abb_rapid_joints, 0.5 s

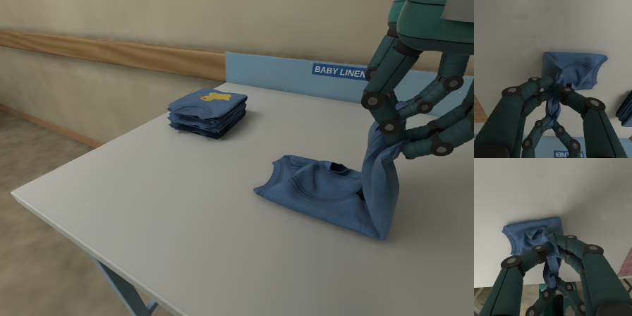R joints 87 41 -69 76 -90 93 -23, 523 -123 941, -8 0 -100, -25 -97 2, 0, tips 0 -6 142, 12 7 145, -12 7 145. L joints 106 20 -87 88 -91 75 166, 426 -100 942, 15 -4 -99, 24 97 0, 0, tips 0 7 143, 12 -8 145, -12 -6 145. Torso joints 483. Base. Head 14 35. Camera 193 22 1055, 79 20 -58, 25 -97 0
T_ROB_R: MoveAbsJ [87.1,41.0,-69.1,75.8,-89.8,92.9,-23.5], vmax, fine, tool0;
T_ROB_R: g_MoveTo 0.0;
T_ROB_R: Set_thumb [0.0,-6.0,142.5];
T_ROB_R: Set_index [11.5,7.0,145.1];
T_ROB_R: Set_middle [-11.5,7.3,145.4];
T_ROB_L: MoveAbsJ [105.6,20.4,-86.8,87.9,-90.6,74.7,165.7], vmax, fine, tool0;
T_ROB_L: g_MoveTo 0.0;
T_ROB_L: Set_thumb [0.0,6.8,142.8];
T_ROB_L: Set_index [11.5,-8.1,145.4];
T_ROB_L: Set_middle [-11.5,-6.5,144.7];
Set_torso [482.7];
Set_base [0.0,0.0,0.0];
Set_head [14.4,35.4];

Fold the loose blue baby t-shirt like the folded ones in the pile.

T_ROB_R: MoveAbsJ [88.2,32.1,-70.6,67.0,-91.5,91.1,-23.5], vmax, fine, tool0;
T_ROB_R: Set_thumb [0.0,7.8,135.3];
T_ROB_R: Set_index [11.5,-5.9,139.0];
T_ROB_R: Set_middle [-11.5,-5.3,139.8];
T_ROB_L: MoveAbsJ [102.2,27.4,-88.8,93.7,-93.4,72.3,164.4], vmax, fine, tool0;
T_ROB_L: Set_thumb [0.0,-8.2,134.8];
T_ROB_L: Set_index [11.5,5.7,139.2];
T_ROB_L: Set_middle [-11.5,5.1,139.4];
Set_base [0.1,0.1,0.0];
